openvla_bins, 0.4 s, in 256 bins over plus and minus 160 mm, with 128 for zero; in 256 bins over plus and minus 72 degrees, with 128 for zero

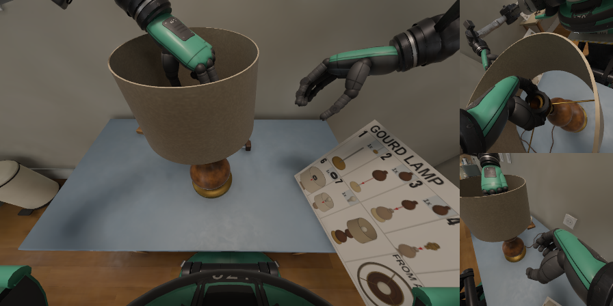R 178 -100 327, -46 76 45, -57 -65 50, 47, tips 15 16 124, 21 78 125, 4 78 125, -13 78 122, -27 80 110. L -72 -108 322, -2 59 81, -93 -31 21, 44, tips 14 -18 124, 24 -79 126, 6 -75 125, -10 -43 56, -22 -42 50. Base. Head 0 45. Camera 550, 0 -60 -80

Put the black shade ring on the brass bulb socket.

128 128 128 128 127 128 126 128 128 128 128 128 128 128 128 128 128 128 128 128 128 128 129 128 129 128 177 195 57 128 129 129 128 128 128 128 128 128 128 128 128 128 128 128 128 128 128 128 128
